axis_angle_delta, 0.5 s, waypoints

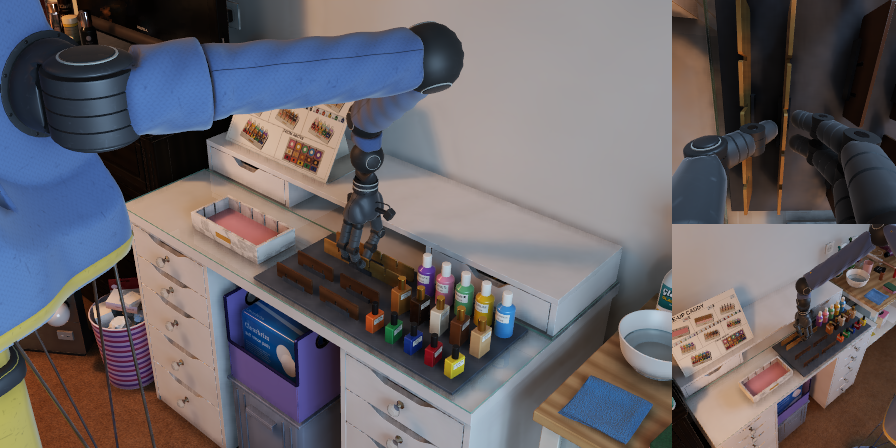R 771 -263 55, -5 1 -100, -98 18 5, 13, tips 0 -19 176, 15 17 178, -15 17 178. Base. Camera -639 -1132 1136, 71 48 -51, 55 -83 -1

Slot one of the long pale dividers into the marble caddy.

position: 0.0 0.0 0.0; rotation: 0.12 -0.99 0.05 0.1; gripper: 0.3; thumb: 0.0 0.5 0.0; index: 0.0 -0.5 0.0; middle: 0.0 -0.5 0.0
base: 0.0 0.0 0.0
